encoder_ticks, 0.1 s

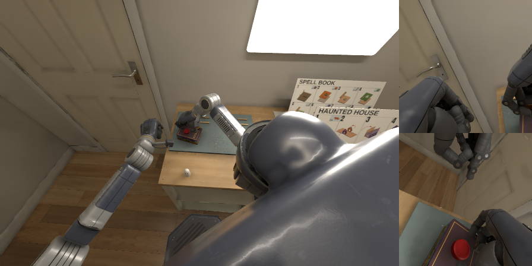R joints 73 38 -64 96 54 -79 -29, 480 -305 62, -1 0 -100, 87 50 -1, 26, tips 17 18 106, 16 76 107, 6 44 74, -10 40 66, -22 39 59. L joints 3 44 -72 82 -10 -36 69, 537 -193 122, 37 -49 -79, -75 34 -57, 0, tips 21 -44 80, 18 -46 124, 6 -43 74, -10 -40 66, -22 -39 60. Torso joints 572. Base. Head -41 52. Camera 90 -51 627, 46 -41 -79, -66 -75 0
2878,2478,1319,3145,2660,1152,1724,26,17,18,106,16,76,107,6,44,74,-10,40,66,-22,39,59,2086,2543,1230,2976,1931,1634,2828,0,21,-44,80,18,-46,124,6,-43,74,-10,-40,66,-22,-39,60,572,0,0,2048,1578,2636

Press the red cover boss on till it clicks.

2866,2500,1336,3157,2674,1130,1744,27,17,18,106,16,76,108,6,44,74,-10,40,66,-22,39,59,2086,2543,1230,2976,1931,1634,2828,0,21,-44,80,17,-48,125,6,-43,74,-10,-40,66,-22,-39,61,572,0,0,2048,1579,2636
